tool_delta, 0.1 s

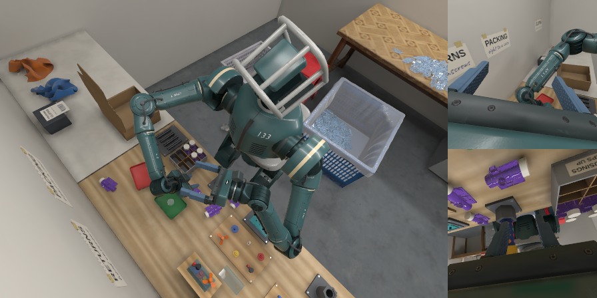R -26 981 378, 53 75 41, -61 0 79, 44. L -20 665 269, -95 7 30, 30 34 89, 110. Base. Camera 1098, 10 87 49, 99 -11 0

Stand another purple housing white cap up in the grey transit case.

R518447492502507502500 L500500500 B500500500
